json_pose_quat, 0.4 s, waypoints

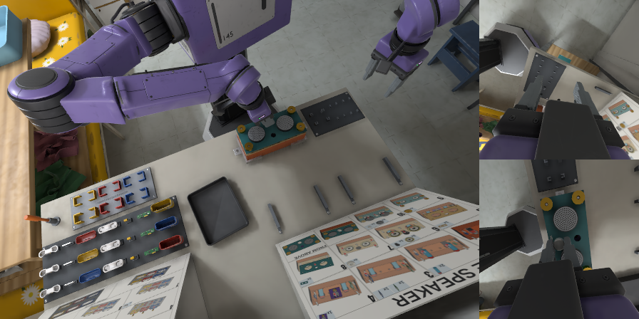R 357 -89 100, 7 30 -95, 97 -22 0, 21. L 466 198 141, 0 0 -100, 100 5 0, 63. Base. Camera 643 -291 685, -36 11 -93, 54 83 -11
{"right": {"position": [0.357, -0.089, 0.100], "rotation": [0.098, -0.773, -0.615, -0.121], "gripper": 0.021}, "left": {"position": [0.466, 0.198, 0.141], "rotation": [0.000, -0.691, -0.723, 0.001], "gripper": 0.063}, "base": [0.000, 0.000, 0.000]}

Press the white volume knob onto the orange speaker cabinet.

{"right": {"position": [0.356, -0.089, 0.097], "rotation": [0.098, -0.774, -0.614, -0.119], "gripper": 0.000}, "left": {"position": [0.465, 0.197, 0.141], "rotation": [-0.002, -0.691, -0.723, 0.000]}, "base": [0.000, 0.000, 0.001]}
